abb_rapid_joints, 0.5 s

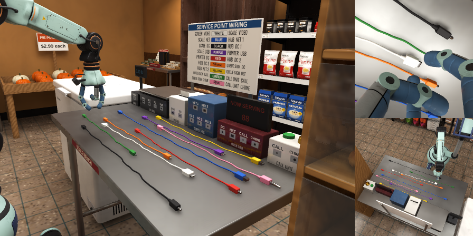R joints -17 -8 106 -4 68 -72, 382 95 895, 0 0 -100, 0 100 0, 34, tips 0 29 102, 20 11 146, -20 11 146. Torso joints 30. Base. Camera 40 -943 1153, 56 78 -28, 81 -59 1
MoveAbsJ [-16.7,-8.2,106.3,-4.3,68.3,-72.2], vmax, fine, tool0;
g_MoveTo 33.5;
Set_thumb [0.0,28.6,102.1];
Set_index [19.9,11.1,146.4];
Set_middle [-19.9,11.1,146.4];
Set_torso [30.2];
Set_base [0.0,0.0,0.0];

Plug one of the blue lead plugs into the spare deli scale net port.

MoveAbsJ [-15.6,-4.6,103.0,0.8,66.6,-75.2], vmax, fine, tool0;
Set_thumb [0.0,28.0,101.4];
Set_index [20.3,11.4,146.8];
Set_middle [-20.3,11.4,146.8];
Set_base [-0.1,-0.1,0.0];
